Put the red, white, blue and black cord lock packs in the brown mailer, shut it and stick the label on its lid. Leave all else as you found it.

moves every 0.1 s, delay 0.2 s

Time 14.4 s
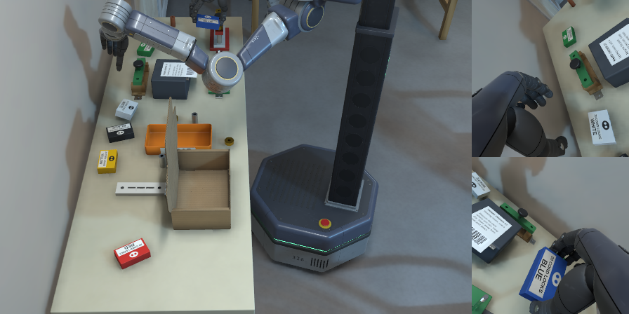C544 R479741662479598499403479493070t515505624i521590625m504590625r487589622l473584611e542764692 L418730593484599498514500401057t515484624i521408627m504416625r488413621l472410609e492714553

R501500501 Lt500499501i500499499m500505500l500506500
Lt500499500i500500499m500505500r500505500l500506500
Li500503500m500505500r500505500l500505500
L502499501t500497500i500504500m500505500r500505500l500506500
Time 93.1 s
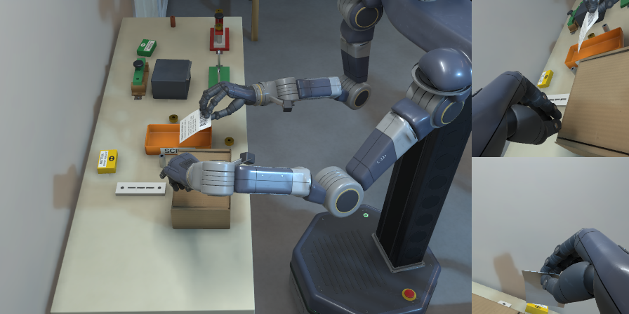C544 R482742537425546453447415501000t515542623i521552624m504557624r488559621l472553609e589774608 L470749486486597522555526420000t515460624i521450625m504450625r488449622l472410609e557737469

R505499453500499503500 Lt501497499i500503499m500500499
R505500454500499503500
R504500461500500503500 Lt501496499
R503500470 Lt501496499m500500501
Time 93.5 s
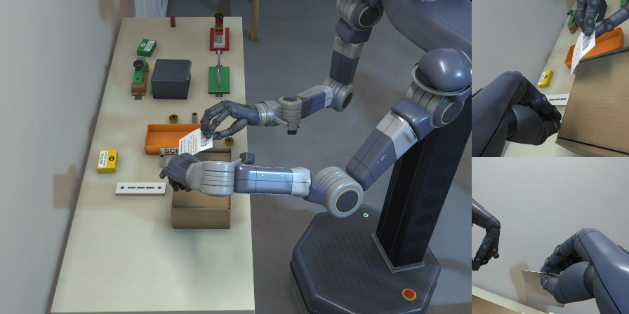C544 R484742516423542453451413501000t515542623i521552624m504557624r488559621l472553609e575773603 L470749485486597522555526420000t514460624i521451625m504451624r488449622l472410609e557737469

R502499484 Li500500499
hold
hold
hold
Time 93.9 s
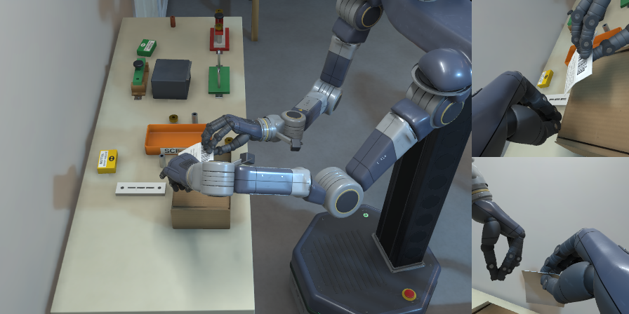C544 R484742508422541453453412501000t515542623i521552624m504557624r488559621l472553609e569771599 L470749485486597522555526420000t514461624i521452625m504451625r488449622l472410609e557737469

Li500499500
hold
Lt501496499
hold
Lt500497499
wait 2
R501511501t501506498i500495498m500497499 Lt501496498
R501520501t501507498i500494498
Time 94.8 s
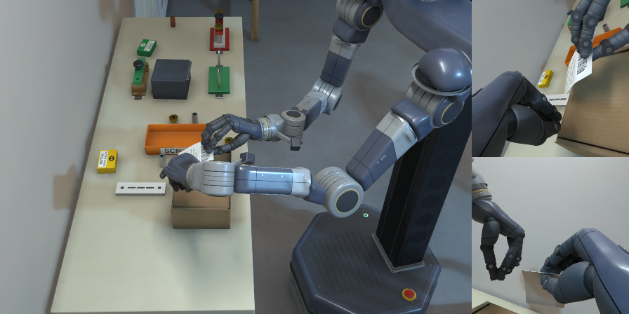C544 R484742508422541453453412501000t515542623i521552624m504557624r488559621l472553609e569772599 L470749485486597522555526420000t514461624i521452625m504451625r488449622l472410609e557737469

R503519501
R505513501t501508497 Lt501497499i501499500
R505511501i499493498
R505511501m501497499 L501500504
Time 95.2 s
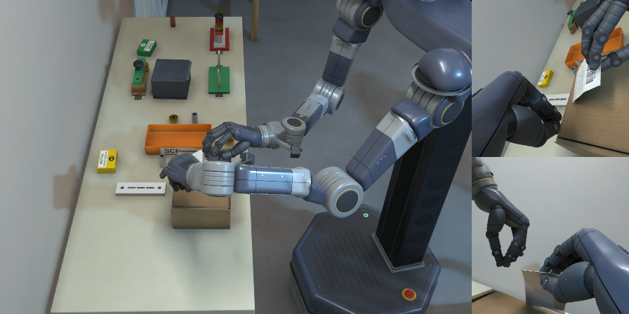C544 R485749508422541453453412501000t515542623i521552624m504556624r488559621l472553609e571772600 L470749485486597522555526420000t514461624i521452625m504451625r488449622l472410609e557737469

R505510501 L500504518i500498500
R505508501t501509497 L498509534i500498500
R505506501 L497511542i500498500
R505506501 L497512541e500510513
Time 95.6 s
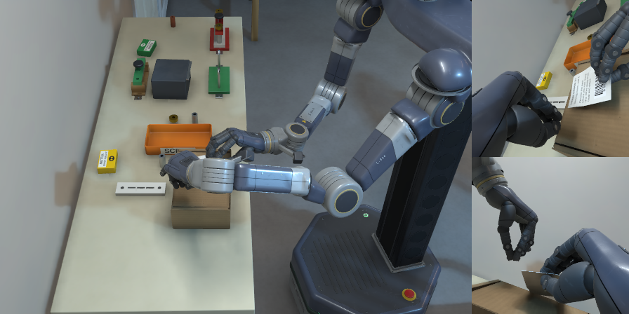C544 R487754508422541453453412501000t515541623i521552625m504555624r488559621l472553609e573773602 L470751490486597522555526420000t514461624i521452625m504451625r488449622l472410609e557738470

R505507501 L497515536
R504508500 L498516528
R502505500 L500510517
L500503505
